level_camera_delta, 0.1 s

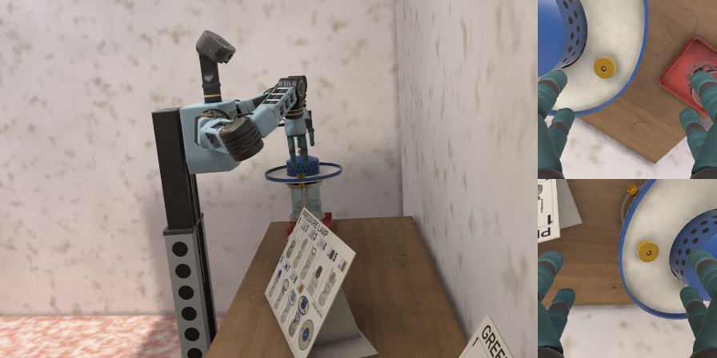R 69 266 1508, 3 98 18, 0 -18 98, 100, tips 18 -59 132, 19 57 132, -19 56 132, -19 -56 132. L 96 265 1783, -2 98 -19, -37 17 91, 99, tips 19 59 132, 19 -57 132, -19 -56 132, -19 56 132. Base. Camera 1414, -2 21 98, 100 9 0

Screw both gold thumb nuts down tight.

R491476449499500500512t500493499i500510498m500510499r500491499 L490476551501500501513t500507500i500490499m500491499r500510499 B500500500
